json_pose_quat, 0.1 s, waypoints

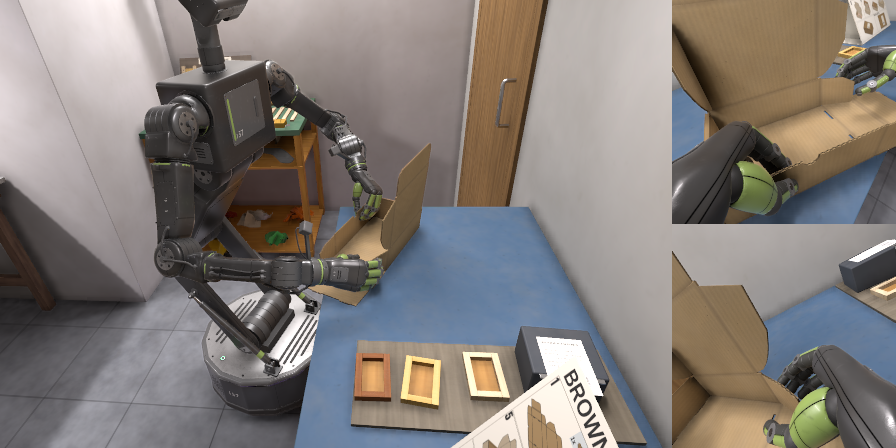R 512 -179 61, 7 90 -42, 100 -7 1, 40, tips 15 20 124, 21 76 125, 4 74 125, -13 74 121, -28 77 109. L 421 33 48, -8 -50 -86, -97 23 -4, 0, tips 17 -39 124, 21 -51 125, 5 -50 124, -12 -48 122, -27 -49 110. Base. Camera 801 -939 694, -36 76 -54, 92 39 -6
{"right": {"position": [0.512, -0.179, 0.061], "rotation": [0.363, -0.614, -0.577, -0.398], "gripper": 0.040, "thumb": [0.015, 0.020, 0.124], "index": [0.021, 0.076, 0.125], "middle": [0.004, 0.074, 0.125], "ring": [-0.013, 0.074, 0.121], "little": [-0.028, 0.077, 0.109]}, "left": {"position": [0.421, 0.033, 0.048], "rotation": [0.192, 0.596, -0.759, 0.178], "gripper": 0.000, "thumb": [0.017, -0.039, 0.124], "index": [0.021, -0.051, 0.125], "middle": [0.005, -0.050, 0.124], "ring": [-0.012, -0.048, 0.122], "little": [-0.027, -0.049, 0.110]}, "base": [0.000, 0.000, 0.000]}

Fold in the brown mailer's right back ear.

{"right": {"position": [0.486, -0.164, 0.061], "rotation": [0.361, -0.612, -0.585, -0.390], "thumb": [0.016, 0.020, 0.124], "index": [0.021, 0.074, 0.125], "ring": [-0.013, 0.074, 0.122]}, "left": {"position": [0.418, 0.032, 0.034], "rotation": [0.201, 0.573, -0.778, 0.162], "thumb": [0.020, -0.077, 0.102], "index": [0.019, -0.029, 0.114], "middle": [0.005, -0.041, 0.120], "ring": [-0.012, -0.042, 0.119], "little": [-0.027, -0.050, 0.109]}, "base": [0.000, -0.001, 0.000]}
